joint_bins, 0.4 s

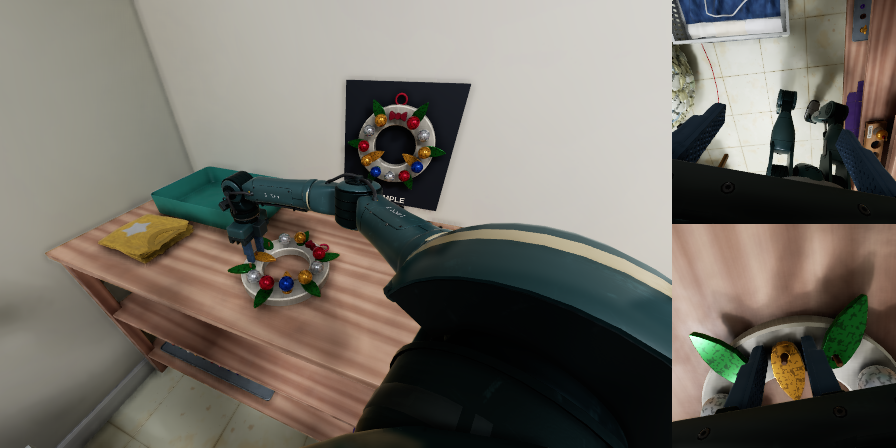R joints 76 36 -80 55 -100 85 -3, 595 -319 37, 0 1 -100, 36 -93 -1, 35. L joints 140 49 -109 110 -53 99 -121, 362 206 346, 0 0 -100, 0 -100 0, 110. Torso joints 339. Base. Head -50 35. Camera 86 -68 504, 53 -63 -57, -77 -64 0

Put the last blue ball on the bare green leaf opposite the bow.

136 134 130 137 130 139 133 81 128 128 128 128 128 128 128 255 128 128 128 128 128 128
